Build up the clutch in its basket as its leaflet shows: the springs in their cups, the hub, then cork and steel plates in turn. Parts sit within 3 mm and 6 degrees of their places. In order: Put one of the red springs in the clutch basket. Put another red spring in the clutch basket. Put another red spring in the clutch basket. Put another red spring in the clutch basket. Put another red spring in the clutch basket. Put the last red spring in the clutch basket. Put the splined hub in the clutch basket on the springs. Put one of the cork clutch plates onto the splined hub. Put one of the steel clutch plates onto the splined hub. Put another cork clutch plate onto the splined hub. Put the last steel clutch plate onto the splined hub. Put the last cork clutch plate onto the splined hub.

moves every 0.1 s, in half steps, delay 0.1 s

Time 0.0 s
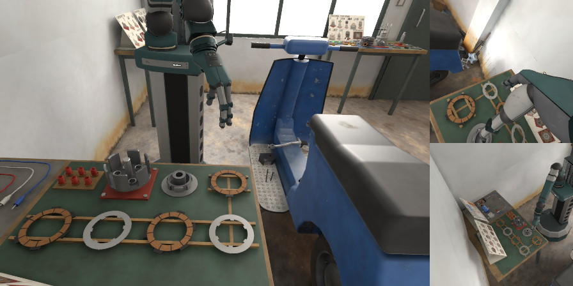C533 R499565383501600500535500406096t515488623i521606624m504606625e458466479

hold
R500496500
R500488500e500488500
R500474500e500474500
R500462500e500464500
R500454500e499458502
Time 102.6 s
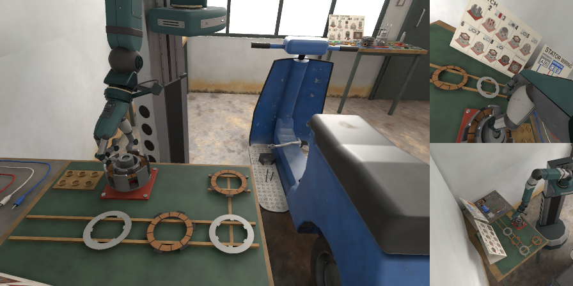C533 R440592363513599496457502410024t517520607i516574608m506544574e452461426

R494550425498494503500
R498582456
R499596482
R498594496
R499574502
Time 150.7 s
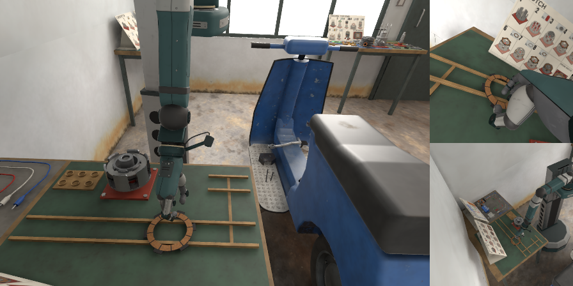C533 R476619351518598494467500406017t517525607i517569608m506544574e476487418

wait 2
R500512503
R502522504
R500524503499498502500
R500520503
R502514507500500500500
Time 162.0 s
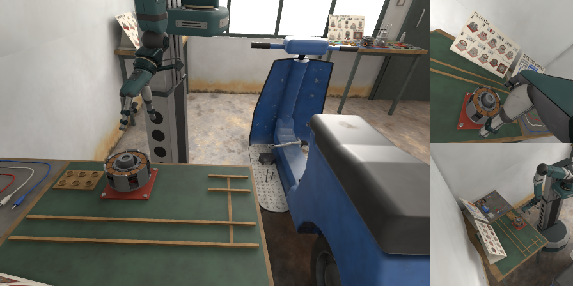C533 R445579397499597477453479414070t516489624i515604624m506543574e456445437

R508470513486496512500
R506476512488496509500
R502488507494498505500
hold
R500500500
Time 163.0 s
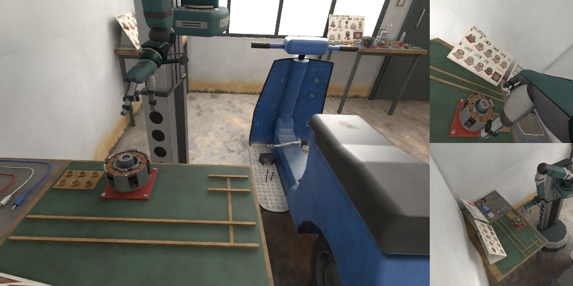C533 R446573399494595469457469415070t515488623i515604624m506543574e456444437

hold
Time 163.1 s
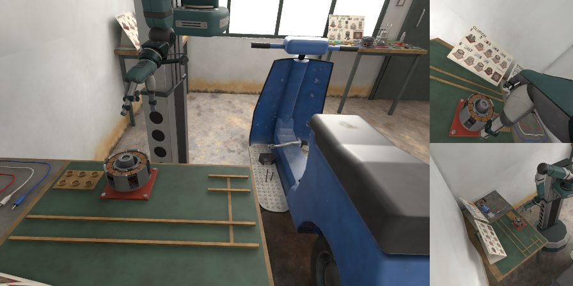C533 R446573399494595469457469415070t515488623i515604624m506543574e456444437

hold
hold
hold
hold
hold
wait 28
done
